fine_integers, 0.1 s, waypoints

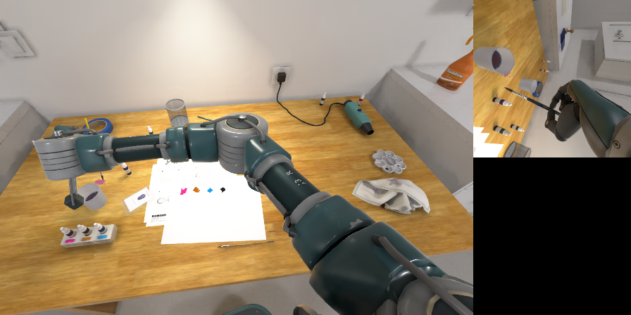R 619 241 199, 72 -31 -62, 39 92 -1, 0, tips 18 36 107, 19 53 108, 7 44 67, -10 41 60, -22 41 54. Base. Head -17 50. Camera 128 -22 615, 61 -19 -77, -29 -96 0
61918,24093,19931,4393,22009,-2269,0,1787,3617,10661,1945,5277,10824,671,4423,6694,-964,4132,5998,-2163,4057,5427,0,0,0,-2966,8711

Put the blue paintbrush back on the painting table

61955,24157,19923,4435,21998,-2267,6,1828,4005,10492,1994,4965,10616,674,4426,6671,-969,4129,6006,-2140,4059,5382,-2316,-5929,163,-2862,8722
